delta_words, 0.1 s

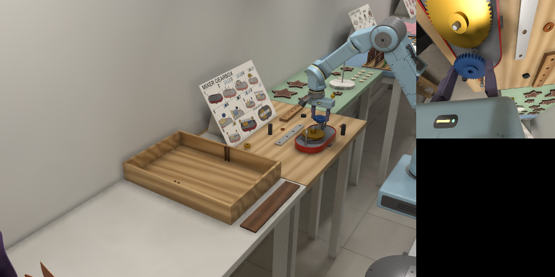R 426 744 1634, 0 100 0, -80 0 60, 51. Base. Camera 1702, -2 46 89, 100 4 0

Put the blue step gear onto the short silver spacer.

R down 5 close 11 B500500500
